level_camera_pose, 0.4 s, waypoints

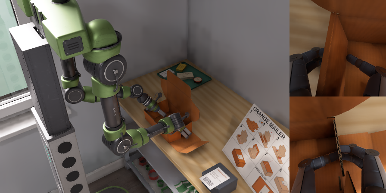R 151 1285 1346, 46 85 25, 51 -2 -86, 0, tips 0 -3 122, 12 10 130, -12 11 131. L 29 1283 1535, 47 79 40, 56 8 -82, 35, tips 0 28 129, 12 -23 130, -12 -24 130. Base. Camera 1296, -4 60 80, 100 6 0
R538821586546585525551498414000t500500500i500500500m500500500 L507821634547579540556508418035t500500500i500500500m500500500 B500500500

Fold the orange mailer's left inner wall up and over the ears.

R537824586544586525551499414000t500511495i500484492m500482489 L508821633545580539556508418019t500494499i500507499m500507499
